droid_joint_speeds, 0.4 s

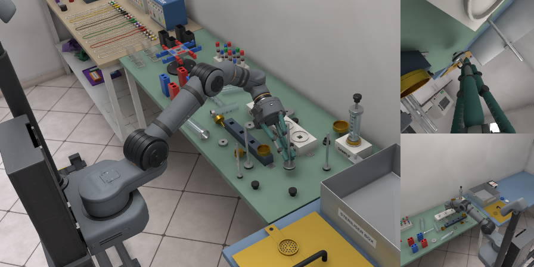R joints -7 -9 62 65 -89 111 -82, 632 -115 78, -15 -87 -47, 98 -17 1, 14. Torso joints 645. Base. Camera -36 -1043 1069, 30 74 -60, 88 -46 -13

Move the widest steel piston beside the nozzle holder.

[0.00, 0.02, 0.08, -0.06, -0.02, 0.02, -0.02, 1.00, 0.000, 0.000, 0.000, 0.000]
